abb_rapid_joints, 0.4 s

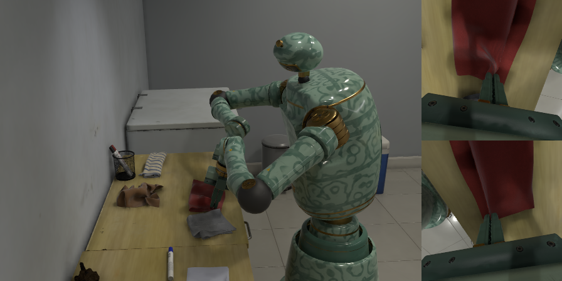R joints 96 28 -100 132 95 -114 61, 419 -92 776, 31 -5 -95, 94 -13 31, 2. L joints 78 37 -79 129 90 -117 27, 453 114 774, 30 -5 -95, -94 14 -30, 2. Torso joints 185. Base. Camera 497 1508 1482, -3 -94 -33, -100 4 -3
T_ROB_R: MoveAbsJ [96.0,28.4,-99.9,131.9,94.5,-113.6,60.5], vmax, fine, tool0;
T_ROB_R: g_MoveTo 1.8;
T_ROB_L: MoveAbsJ [77.8,37.5,-79.1,129.4,90.3,-116.7,26.9], vmax, fine, tool0;
T_ROB_L: g_MoveTo 1.9;
Set_torso [184.5];
Set_base [0.0,0.0,0.0];

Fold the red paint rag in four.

T_ROB_R: MoveAbsJ [95.7,28.9,-99.1,131.1,95.6,-112.5,59.2], vmax, fine, tool0;
T_ROB_R: g_MoveTo 16.8;
T_ROB_L: MoveAbsJ [77.7,37.4,-78.6,128.7,91.7,-116.7,26.3], vmax, fine, tool0;
T_ROB_L: g_MoveTo 11.9;
Set_base [0.1,0.0,0.0];
